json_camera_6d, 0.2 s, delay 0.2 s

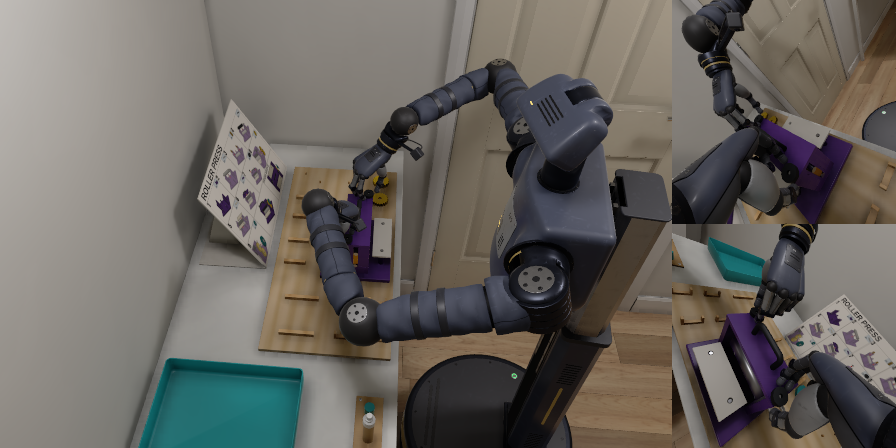R 92 -89 1692, 1 68 73, -90 33 -29, 32, tips 15 23 125, 24 70 126, 6 70 125, -10 41 65, -21 39 58. L 28 31 1578, 0 68 73, -54 62 -58, 19, tips 16 -23 124, 15 -70 125, 6 -44 74, -10 -40 65, -21 -39 59. Base. Camera 2147, 0 -68 -73
{"right": {"position": [0.092, -0.089, 1.692], "rotation": [0.436, 0.657, -0.615, -0.900, 0.329, -0.286], "gripper": 0.032, "thumb": [0.015, 0.023, 0.125], "index": [0.024, 0.070, 0.126], "middle": [0.006, 0.070, 0.125], "ring": [-0.010, 0.041, 0.065], "little": [-0.021, 0.039, 0.058]}, "left": {"position": [0.028, 0.031, 1.578], "rotation": [0.843, 0.394, -0.365, -0.537, 0.615, -0.577], "gripper": 0.019, "thumb": [0.016, -0.023, 0.124], "index": [0.015, -0.070, 0.125], "middle": [0.006, -0.044, 0.074], "ring": [-0.010, -0.040, 0.065], "little": [-0.021, -0.039, 0.059]}, "base": [0.000, 0.000, 0.000]}

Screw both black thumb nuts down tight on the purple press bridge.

{"right": {"position": [0.091, -0.089, 1.692], "rotation": [0.896, 0.323, -0.306, -0.445, 0.660, -0.606], "gripper": 0.032, "thumb": [0.015, 0.023, 0.124], "index": [0.024, 0.070, 0.126], "middle": [0.006, 0.070, 0.125], "ring": [-0.010, 0.041, 0.065], "little": [-0.022, 0.039, 0.060]}, "left": {"position": [0.028, 0.031, 1.579], "rotation": [0.994, -0.082, 0.070, 0.107, 0.728, -0.677], "gripper": 0.019, "thumb": [0.015, -0.023, 0.124], "index": [0.016, -0.070, 0.125], "middle": [0.006, -0.043, 0.074], "ring": [-0.010, -0.040, 0.066], "little": [-0.021, -0.039, 0.059]}, "base": [0.000, 0.000, 0.000]}
